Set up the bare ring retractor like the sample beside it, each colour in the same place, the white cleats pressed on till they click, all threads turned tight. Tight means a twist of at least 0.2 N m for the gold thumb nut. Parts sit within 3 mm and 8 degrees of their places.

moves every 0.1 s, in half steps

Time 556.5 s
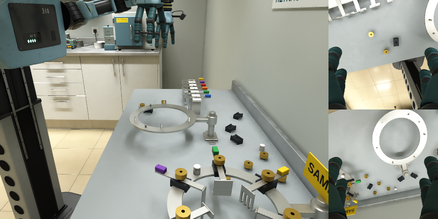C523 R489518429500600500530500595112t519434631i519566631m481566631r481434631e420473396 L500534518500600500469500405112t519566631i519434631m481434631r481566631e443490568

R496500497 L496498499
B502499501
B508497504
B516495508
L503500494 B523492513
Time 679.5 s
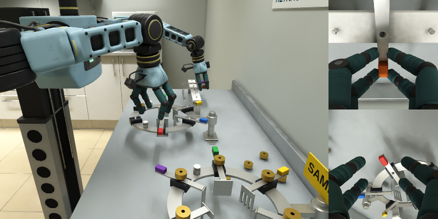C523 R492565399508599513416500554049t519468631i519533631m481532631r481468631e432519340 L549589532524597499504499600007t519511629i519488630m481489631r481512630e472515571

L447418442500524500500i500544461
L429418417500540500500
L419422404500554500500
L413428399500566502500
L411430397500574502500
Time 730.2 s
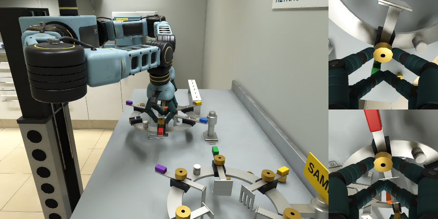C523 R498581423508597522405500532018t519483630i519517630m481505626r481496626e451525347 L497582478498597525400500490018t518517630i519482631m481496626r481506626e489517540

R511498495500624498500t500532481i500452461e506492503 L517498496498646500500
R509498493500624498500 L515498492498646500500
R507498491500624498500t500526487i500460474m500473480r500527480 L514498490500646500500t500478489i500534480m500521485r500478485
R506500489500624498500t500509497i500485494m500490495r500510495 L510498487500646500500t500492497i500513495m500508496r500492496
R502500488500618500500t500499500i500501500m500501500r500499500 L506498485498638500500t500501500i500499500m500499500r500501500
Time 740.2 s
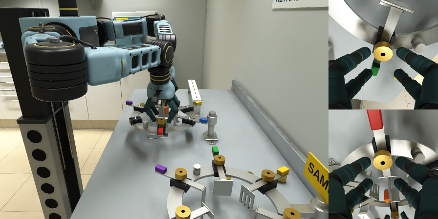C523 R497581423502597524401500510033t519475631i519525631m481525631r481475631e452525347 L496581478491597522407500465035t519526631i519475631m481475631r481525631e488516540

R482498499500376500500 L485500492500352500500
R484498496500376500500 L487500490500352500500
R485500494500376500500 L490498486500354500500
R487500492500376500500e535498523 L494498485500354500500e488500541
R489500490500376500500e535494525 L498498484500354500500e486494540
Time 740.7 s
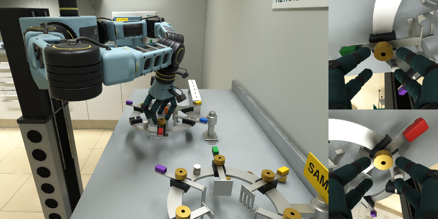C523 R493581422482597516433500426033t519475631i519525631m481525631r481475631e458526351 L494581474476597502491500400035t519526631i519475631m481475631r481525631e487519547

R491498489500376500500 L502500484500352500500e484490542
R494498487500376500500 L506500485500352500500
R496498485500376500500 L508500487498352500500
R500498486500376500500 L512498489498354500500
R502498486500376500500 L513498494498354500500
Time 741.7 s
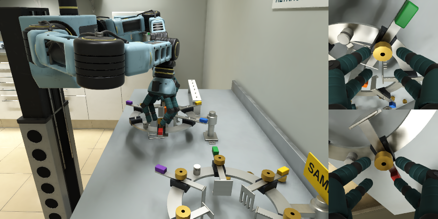C523 R494581416490597478591500459032t519476631i519524631m481524631r481476631e467523359 L500581471513597480584500554033t519525631i519476631m481476631r481524631e482512556

R512504498500384500500t500505500m500495500r500504500 L509504511498360500500t500486496i500522492m500522492r500478492e511480465
R508504499500418500500t500499500i500499500m500495500r500504500 L507502509498402500500t500496500i500505500m500504500r500496500e510490473
R504502499t500499500i500502500m500495500r500504500 L503502506500450500500t500500501i500497501m500501502r500499502
Rt500515495i500480492m500481492r500519493 Lt500494499i500509498m500504500r500496500
Rt500528487i500461478m500464479r500536479 L500502502500496500500t500480491i500531484m500526486r500474486
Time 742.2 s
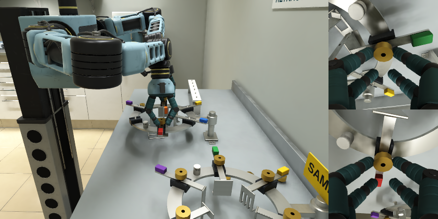C523 R497582415503597476599500513021t519481631i519519631m481514630r481486630e466523358 L502582473523597492534500594022t519519631i519481631m481486630r481514630e484509551

R498498502500500500500t500535478i500452463m500457465r500542465 Lt500469482i500545467m500541468r500459468
R498498502t500533480i500455466m500469474r500531474 Lt500469481i500546464m500535470r500465470
R498498502500506500500t500531482i500456469m500471477r500529477 L496498499500508500500t500468480i500547463m500534471r500466471
R494498503500542500500t500530484i500457470m500472479r500528479 L493498495500550500500t500468481
R488498502500582500500 L489498490500598500500
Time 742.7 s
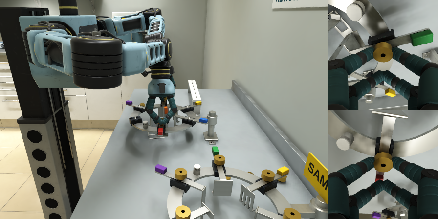C523 R496582415502597476600500506018t519483630i519517631m481505626r481495626e466523358 L502582472522597490541500591017t519517629i519483630m481496626r481505626e484510552

R485498504500610500500 L485498490500630500500
R485498508500622500500e503504505 L483498492500644500500e491516523
R484498510500624500500t500529484i500458472m500473480r500527480 L480498495500646500500e494512515
R486498512500626500500 L478498497498648500500
R488498514500626500500t500529485m500474481 L479498503498648500500
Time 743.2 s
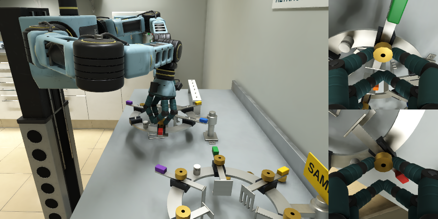C523 R493582416483597484568500427018t519483630i519517631m481505626r481495626e467524358 L498582470502597476599500510017t519517629i519483630m481496626r481505626e482513556

R490498517500624500500 L479498507498648500500
R494498517500624500500i500458472 L480498511500648498500
R496498518500624500500t500528485r500526481 L484498514500648498500
R499498518500624500500i500459473m500474482e475498478 L487498518500648500500
R502498516500624500500 L491498519500648500500
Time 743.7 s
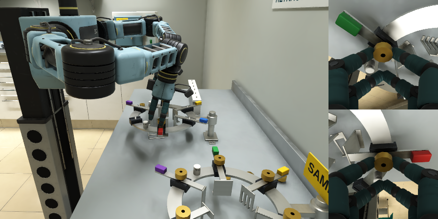C523 R492582420477597504481500402018t519484630i519518631m481505626r481495626e462526354 L494582472480597488553500415017t519517629i519483630m481496626r481505626e485518552

R504498517500624500500 L495498520500648500500
R506498515500624498500 L499500520500648500500e514498460
R508498513500624498500 L503500521500648500500e511492461
R511498512500624500500t500527486m500475482r500525482 L507500519500648498500
R511498508502624500500 L512498516500648498500
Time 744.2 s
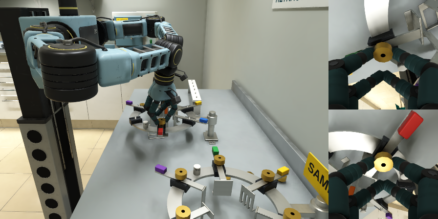C523 R495582423490597521409500458018t519483630i519518631m481505626r481495626e455526349 L494582476479597513447500415017t519516629i519483630m481496626r481505626e488518543

R511498506502622500500 L514498514500648500500
R512500504500622498500 L517500508500648500500
R512500500500624498500e489494494 L518500504500648500500
R512498498500624498500e496490497 L518500501498648500500
R511498495500624500500 L517500496498648500500e496484512
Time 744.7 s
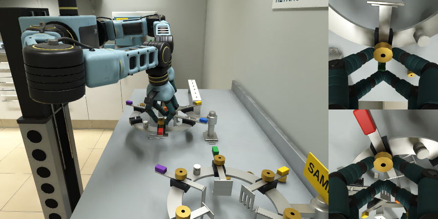C523 R498582423512597521412501548018t519483630i519517631m481505626r481495626e451525347 L498582478502597524401500511017t519517629i519483630m481496626r481505626e489516540

R509498493500624500500 L515498492498648498500e494482517
R507500491500624500500t499522490i500467482m500480487r500520487 L514498490500648498500t500475487i500539475m500527480r500473480
R503500490500624498500t500508497i500488495m500493496r500507496 L510498485500648498500t500491497i500515495m500510495r500490495
R501498490500618498500t500499500i500501500m500501500r500499500 L506500485500640500500t500501500i500499500m500499500r500501500
R501498492498584498500t501497500i500504500m500503500r500497500 L502500488500598500500t500503500i500497500m500497500r500503500
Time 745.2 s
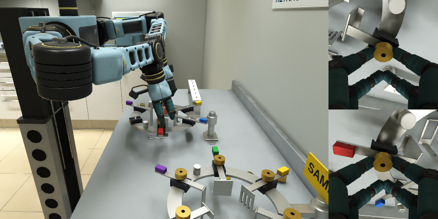C523 R500582420524597504486500599020t519481631i519518631m481506627r481494627e455525349 L502582475523597509465500594020t519518630i519482630m481494627r481506627e487514546

Rt500496500i500505500m500505500r500496500 L499500496500550500500t500504500i500495500m500496500r500504500
Rt500494500i500508500m500512502r500487502 Lt500507500i500493500m500488502r500512502
Rt499493500i500505500m500514503r500486503 Lt500507501m500486503r500514503
R498500502500500500500t500498500m500512503r500487503 Lt500502501i500497500m500487503r500513503
R498498502500494500500m500508502r500492502 L498498502500492500500m500491503r500509503
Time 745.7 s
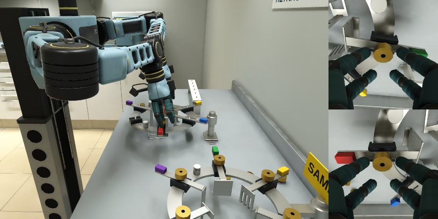C523 R500582419525597499505500600036t519473631i519525631m481520629r481481629e457525350 L502582475524597503486500599035t519526630i519475631m481481629r481519629e486514548

R497496506500458500500m500505502r500495502 L497496508500450500500
R496494512500418500500t500501500 L494492511500404500500m500497501
R494494513500390500500r500498501 L490494515500370500500
R492496513500380500500 L486496512500356498500t500501500r500501500
R490498513500376500500 L484498512500354498500m500499500e508506471
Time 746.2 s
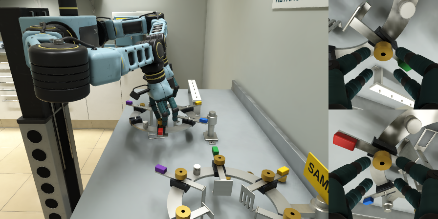C523 R500581421521597512450500586034t519475631i519525631m481525631r481475631e452525347 L501581477516597517427500568034t519525631i519475631m481476631r481524631e488514542

R488498512500376500500 L482498510500352500500e505504478
R484498512500376500500e500496500 L481500507500354500500e504508488
R485498508500376500500e508494503 L479500503500354500500
R483498506500376500500 L480500497500354500500
R481500503500376500500 L483498494500352500500
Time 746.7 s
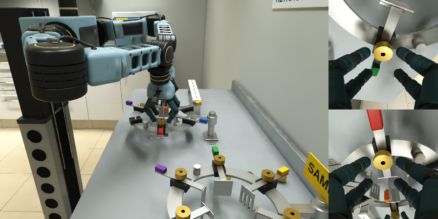C523 R497581423502597524401500510034t519475631i519525631m481525631r481475631e452525347 L496582478491597522406500465035t519525631i519475631m481475631r481525631e488516540

R482500499500376500500 L485498490500352500500
R484500496500376500500 L487500490500354500500
R485498494500376500500 L490500486500354500500e492502531
R487498492500376500500 L494498485500354500500e489498537
R487498490500376500500 L498498484500352500500e486494540
